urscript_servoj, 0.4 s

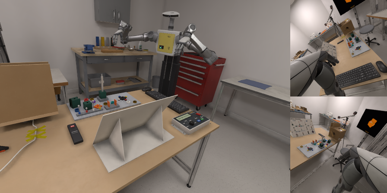R joints 37 70 -13 130 69 -85 60, 582 -304 417, 0 26 -97, 100 0 0, 104, tips 9 -10 133, 25 112 135, 6 113 135, -11 113 131. L joints 26 65 5 140 65 -106 50, 509 374 410, 0 0 -100, -100 0 0, 104, tips 9 10 133, 25 -112 135, 7 -113 135, -11 -113 131. Torso joints 720. Base. Camera 1712 920 557, -74 -53 -42, -61 78 10
servoj([0.6505, 1.2133, -0.2263, 2.2670, 1.2125, -1.4857, 1.0548]) # right
rq_move(0) # right
set_thumb([0.009, -0.010, 0.133]) # right
set_index([0.025, 0.112, 0.135]) # right
set_middle([0.006, 0.113, 0.135]) # right
set_ring([-0.011, 0.113, 0.131]) # right
servoj([0.4539, 1.1264, 0.0813, 2.4392, 1.1338, -1.8435, 0.8668]) # left
rq_move(0) # left
set_thumb([0.009, 0.010, 0.133]) # left
set_index([0.025, -0.112, 0.135]) # left
set_middle([0.007, -0.113, 0.135]) # left
set_ring([-0.011, -0.113, 0.131]) # left
set_torso([0.720])
set_base([0.000, 0.000, 0.0000])

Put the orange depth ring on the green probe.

servoj([0.6504, 1.2125, -0.2269, 2.2643, 1.2126, -1.4847, 1.0528]) # right
set_middle([0.007, 0.113, 0.135]) # right
servoj([0.4566, 1.1261, 0.0775, 2.4377, 1.1327, -1.8439, 0.8672]) # left
set_base([0.034, -0.074, 0.1061])
